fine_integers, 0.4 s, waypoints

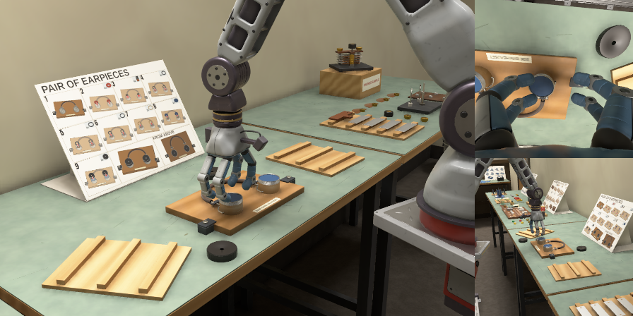R 528 -383 892, 0 -1 -100, 91 42 0, 55, tips 19 -35 135, 18 36 135, -18 36 136, -18 -36 135. Camera 1047 502 1336, -49 -80 -34, -85 53 -2
52811,-38265,89197,16925,26416,-91,5473,1879,-3503,13464,1842,3570,13528,-1842,3574,13552,-1842,-3570,13537

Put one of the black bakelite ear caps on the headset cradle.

57792,-31879,88487,10937,29465,-44,5477,1878,-3529,13517,1842,3597,13569,-1842,3610,13592,-1842,-3591,13578
